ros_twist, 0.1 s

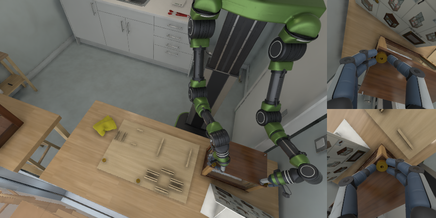R 604 99 1068, 0 0 -100, -64 -76 0, 22, tips 0 -20 144, 12 19 145, -12 18 146. L 603 389 1069, 0 1 -100, 34 -94 -1, 22, tips 0 21 144, 12 -18 146, -12 -18 146. Base. Camera 983 -137 2038, -53 -14 -83, -34 94 6

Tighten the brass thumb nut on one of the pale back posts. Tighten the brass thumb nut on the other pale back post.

right_twist: {linear: {x: 0.001, y: 0.000, z: 0.006}, angular: {x: -0.03, y: 0.00, z: 2.08}}
right_gripper: {position: 0.021}
right_thumb: {thumb_x: 0.000, thumb_y: 0.000, thumb_z: 0.000}
right_index: {index_x: 0.000, index_y: 0.000, index_z: 0.000}
right_middle: {middle_x: 0.000, middle_y: 0.000, middle_z: 0.000}
left_twist: {linear: {x: 0.003, y: -0.005, z: 0.002}, angular: {x: 0.01, y: 0.01, z: 2.09}}
left_gripper: {position: 0.022}
left_thumb: {thumb_x: 0.000, thumb_y: 0.000, thumb_z: 0.000}
left_index: {index_x: 0.000, index_y: 0.000, index_z: 0.000}
left_middle: {middle_x: 0.000, middle_y: 0.000, middle_z: 0.000}
cmd_vel: {linear: {x: 0.000, y: 0.000}, angular: {z: 0.00}}
